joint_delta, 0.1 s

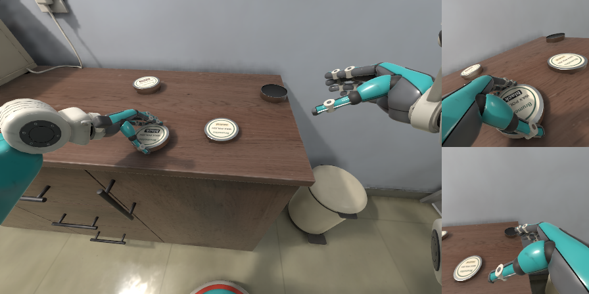R joints 58 42 -5 143 52 -95 97, 360 -112 948, 43 74 -52, 89 -44 12, 63, tips 10 -8 81, 14 69 82, 3 70 83, -8 70 80, -19 69 68. L joints 30 58 -3 119 75 -64 42, 385 169 821, 8 -61 -79, -99 1 -11, 63, tips 11 10 80, 14 -66 83, 3 -73 82, -8 -74 78, -19 -68 68. Torso joints 176. Camera 151 7 1062, 66 6 -75, 9 -100 0

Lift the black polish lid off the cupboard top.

R500500501500500500500500 L495486484507475510509491t497493501i500501501m500507501r500501500l500500500
